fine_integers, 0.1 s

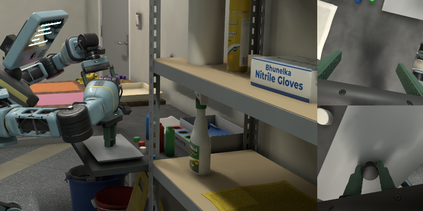R 487 -261 40, 1 0 -100, -71 -71 -1, 29. L 547 88 181, 18 -41 -90, -98 -8 -16, 110. Base. Camera 39 -1957 576, 34 91 -22, 94 -35 1
48721,-26056,3993,-28998,12000,-86,2868,54721,8797,18129,20918,-20050,6290,11000,0,0,0

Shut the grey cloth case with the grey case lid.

48801,-25909,5358,-28994,12005,-89,0,54727,8802,18103,20917,-20051,6292,11000,1,-1,-1
